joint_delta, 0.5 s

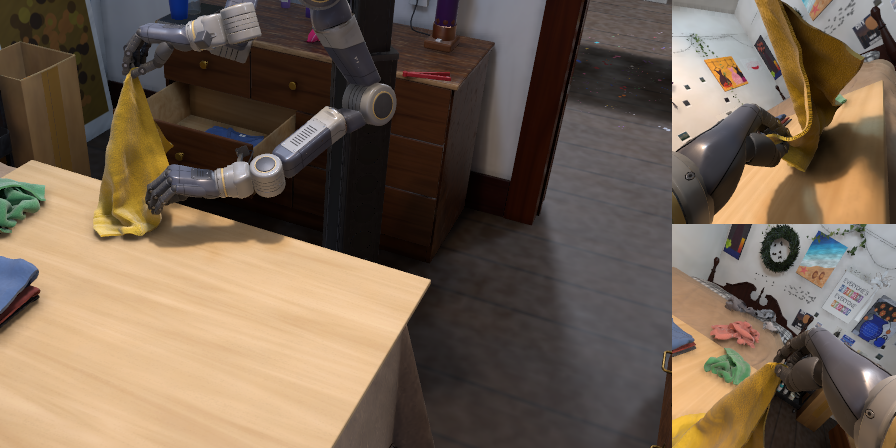R joints -60 52 -21 62 -58 -110 82, 444 182 323, 54 -14 -83, 71 -47 53, 0, tips 19 47 122, 26 60 126, 4 54 124, -12 51 122, -28 53 109. L joints -12 -22 36 89 112 -38 -102, 434 282 77, 66 -21 -73, -73 8 -68, 0, tips 12 -49 121, 23 -56 126, 3 -56 125, -12 -50 122, -27 -52 109. Torso joints 644. Base. Camera 597 1699 943, -31 -78 -54, -94 33 5

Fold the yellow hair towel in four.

R476473607515431503599500t501527484i494478491m500492496 L342584713546215406772500t507476486i497521491m502511495r500499500l500500500 T501 B500500500
